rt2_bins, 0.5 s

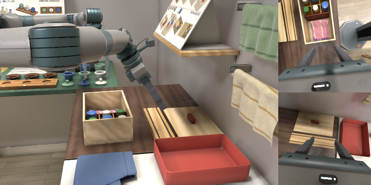R 727 -215 147, 53 -2 -85, -3 -100 0, 90. L 519 90 163, 0 -27 -96, -100 1 0, 84. Base. Camera 476 -1122 532, 18 92 -35, 98 -19 0

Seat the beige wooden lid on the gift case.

0 164 152 109 128 124 126 79 136 156 123 101 128 130 50 128 128 128
